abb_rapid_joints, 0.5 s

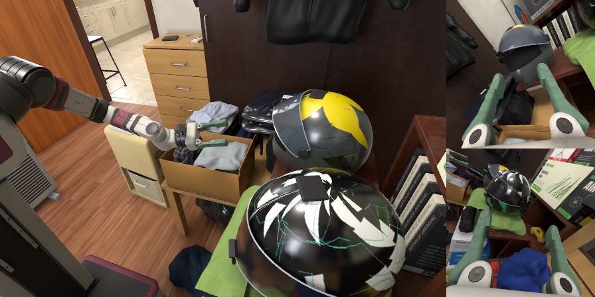R joints 49 40 40 119 -84 78, 609 -256 213, 38 92 -3, 88 -36 31, 100. L joints -21 46 110 105 27 -81, 431 483 123, 96 26 13, 29 -90 -34, 62. Torso joints 664. Camera 697 -127 577, -32 72 -62, 93 35 -8
T_ROB_R: MoveAbsJ [48.8,40.3,39.8,119.3,-84.3,78.0], vmax, fine, tool0;
T_ROB_R: g_MoveTo 100.0;
T_ROB_L: MoveAbsJ [-20.8,45.6,110.2,104.6,26.5,-81.3], vmax, fine, tool0;
T_ROB_L: g_MoveTo 61.6;
Set_torso [664.2];

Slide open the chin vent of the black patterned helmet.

T_ROB_R: MoveAbsJ [48.9,40.3,39.5,119.3,-84.4,77.9], vmax, fine, tool0;
T_ROB_L: MoveAbsJ [-15.5,36.1,124.9,149.2,39.8,-129.3], vmax, fine, tool0;
